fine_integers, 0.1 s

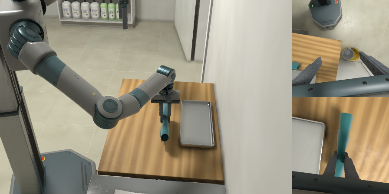R 638 -316 80, 2 0 -100, -96 27 -2, 21. L 524 178 381, 0 0 -100, 0 100 0, 128. Camera 300 -1479 1128, 16 78 -60, 98 -21 0
63765,-31628,7991,-18934,24860,-234,2110,52352,17805,38050,0,-31401,-28,12800

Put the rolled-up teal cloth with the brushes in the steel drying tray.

68729,-31182,8719,-18876,24555,-833,1424,52393,17817,38025,3,-31403,-17,12800
